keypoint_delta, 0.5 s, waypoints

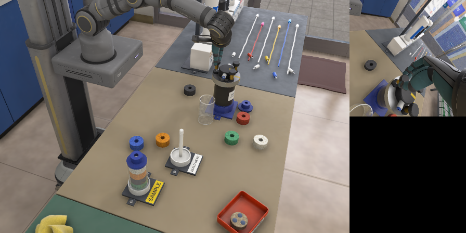R 158 619 1013, 0 100 0, 26 0 96, 17, tips 13 23 105, 18 52 105, 3 53 105. Base. Camera 830, 1 66 75, 100 -1 0

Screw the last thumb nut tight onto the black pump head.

R500507500505501515497501485t501511498i500494498m500496498 B500500500
